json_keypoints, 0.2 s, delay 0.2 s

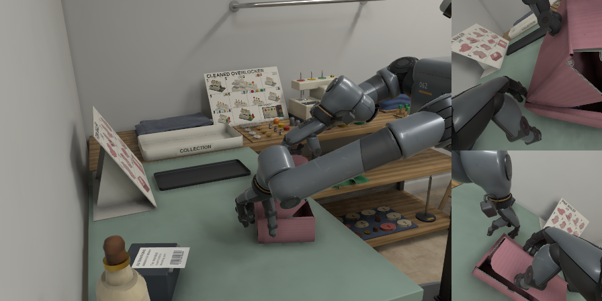R 565 57 175, 2 -1 -100, 98 -22 2, 52, tips 17 12 124, 27 81 124, 6 81 124, -13 40 67. L 692 120 58, -9 2 -100, -47 88 6, 70, tips 16 -3 124, 27 -89 125, 6 -90 125, -13 -40 66. Base. Camera 918 987 581, -16 -93 -33, -98 19 -5
{"right": {"points": [562.2, 58.5, 295.0, 529.3, 65.2, 174.3, 599.8, 49.7, 175.8], "thumb": [17.0, 12.4, 123.9], "index": [26.7, 81.0, 124.4], "middle": [5.6, 81.2, 124.3], "ring": [-13.1, 40.3, 66.6]}, "left": {"points": [703.1, 116.8, 177.9, 670.9, 159.1, 61.3, 712.7, 80.0, 55.5], "thumb": [16.4, -3.4, 123.6], "index": [27.4, -89.3, 125.0], "middle": [5.6, -89.9, 124.6], "ring": [-13.1, -40.5, 66.3]}, "base": [0.0, 0.0, 0.000]}

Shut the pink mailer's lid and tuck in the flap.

{"right": {"points": [567.3, 57.7, 298.3, 531.9, 64.9, 178.4, 601.9, 50.1, 178.2], "thumb": [17.0, 12.3, 123.9], "index": [26.8, 80.8, 124.4], "middle": [5.6, 81.1, 124.3], "ring": [-13.2, 40.4, 66.2]}, "left": {"points": [690.0, 118.5, 178.2, 657.5, 160.5, 61.6, 699.9, 81.9, 55.9], "thumb": [16.5, -4.3, 123.6], "index": [27.4, -88.8, 125.0], "middle": [5.6, -90.0, 124.6], "ring": [-13.2, -40.6, 66.1]}}
